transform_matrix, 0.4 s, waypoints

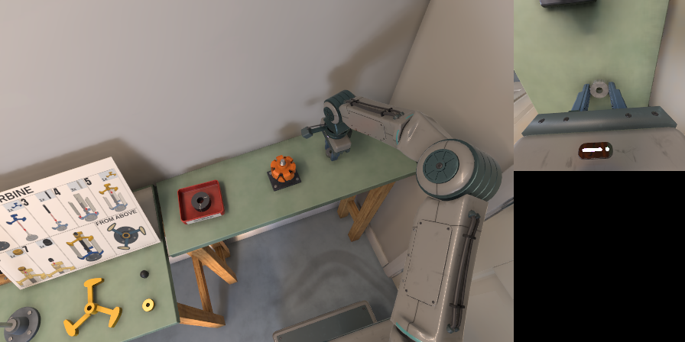R 653 -167 14, 1 1 -100, 100 0 1, 34. Base. Camera 198 123 907, 47 -5 -88, -30 -95 -11
matrix: 0.003 1.000 0.011 0.653 1.000 -0.003 0.008 -0.167 0.008 0.011 -1.000 0.014; gripper: 0.034
base: 0.000 0.000 0.000

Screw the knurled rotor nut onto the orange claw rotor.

matrix: -0.170 0.985 0.011 0.650 0.986 0.169 0.002 -0.152 0.000 0.011 -1.000 0.062; gripper: 0.000
